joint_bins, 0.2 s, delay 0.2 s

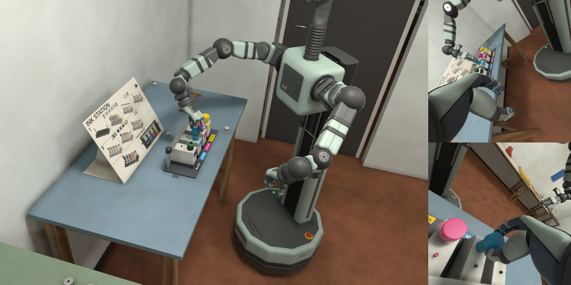R joints 107 4 16 50 -47 -68 -74, 547 -54 970, 0 0 -100, -50 86 0, 32, tips 13 16 104, 20 60 105, 6 61 105, -9 36 47. L joints 137 44 -16 73 -35 -73 -98, 454 429 1011, 0 0 -100, 0 100 0, 39, tips 13 -14 105, 20 -65 105, 5 -65 105, -8 -34 56. Torso joints 759. Base. Camera 1070 1144 1864, -37 -72 -59, -91 41 7

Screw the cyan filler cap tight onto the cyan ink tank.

123 127 127 125 129 130 126 52 128 128 128 128 128 128 128 128 128 128 128 128 128 128 128 128 128 128 128 121 128 128 128 128 128 128 128 128 128 128 128 128 128 128 128 128
